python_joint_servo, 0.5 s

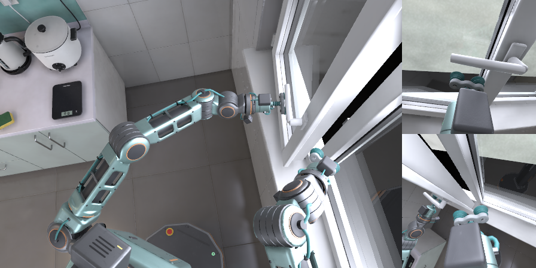R joints 169 40 55 98 81 -12 -23, 521 -355 1550, 76 -19 -62, -31 -95 -9, 40. L joints 122 -13 29 52 -36 4 -31, 706 -222 1414, 43 -90 -1, -90 -42 -9, 40. Torso joints 819. Camera 232 -224 2301, 28 22 -93, 43 -90 -8
right.servo_j([2.953, 0.699, 0.962, 1.704, 1.406, -0.215, -0.396])
right.gripper.move(0.040)
left.servo_j([2.122, -0.230, 0.511, 0.912, -0.628, 0.078, -0.546])
left.gripper.move(0.040)
torso.move(0.819)

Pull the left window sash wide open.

left.servo_j([2.073, -0.299, 0.540, 0.679, -0.566, -0.046, -0.467])
